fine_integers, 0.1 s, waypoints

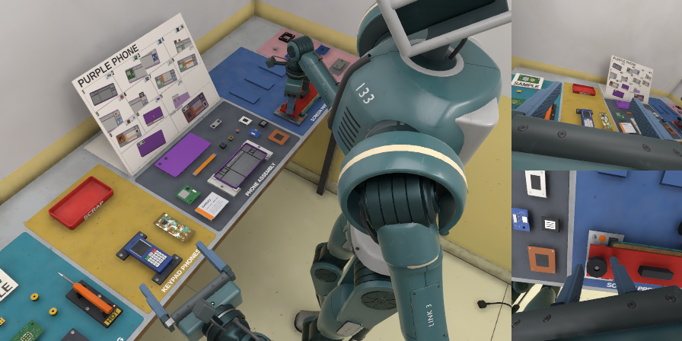R 272 -441 54, 1 1 -100, 1 -100 -1, 43. L 379 309 268, 80 -59 -7, -58 -80 12, 110. Base. Camera 197 677 993, 10 -65 -75, -97 -22 6
27155,-44123,5386,-31360,-170,-109,4267,37935,30917,26804,19247,-5092,17269,11000,0,0,0

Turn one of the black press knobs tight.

27231,-44205,5414,-31369,-317,-123,4444,37935,30914,26802,19248,-5090,17266,11000,14,38,4
